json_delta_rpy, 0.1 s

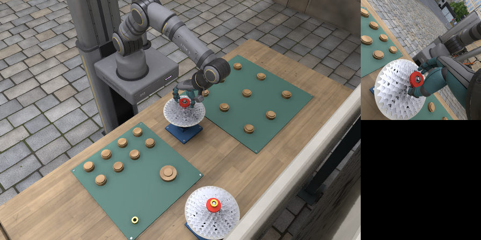R 429 -38 157, 0 0 -100, -99 -16 0, 51, tips 13 8 105, 20 71 106, 6 71 106. Base. Camera 915 -550 892, -45 46 -77, 70 71 1

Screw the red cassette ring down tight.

{"arm": {"position": {"x": 0.7, "y": -0.4, "z": -0.3}, "rotation": {"roll": 0.0, "pitch": 0.0, "yaw": 9.0}, "grip": 0.62}}
